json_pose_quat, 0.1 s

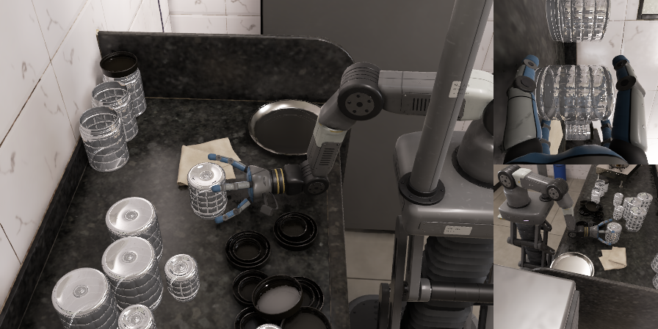R 31 579 65, -21 98 -1, 70 15 70, 126, tips 0 -73 123, 72 0 123, 0 72 123, -72 0 123. Camera -844 416 990, 72 7 -69, 8 -100 -2
{"arm": {"position": [0.031, 0.579, 0.065], "rotation": [0.339, -0.204, -0.679, -0.618], "gripper": 0.126, "thumb": [0.000, -0.073, 0.123], "index": [0.072, 0.000, 0.123], "middle": [0.000, 0.072, 0.123], "ring": [-0.072, 0.000, 0.123]}}

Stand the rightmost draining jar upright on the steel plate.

{"arm": {"position": [0.028, 0.590, 0.064], "rotation": [0.338, -0.205, -0.680, -0.618]}}
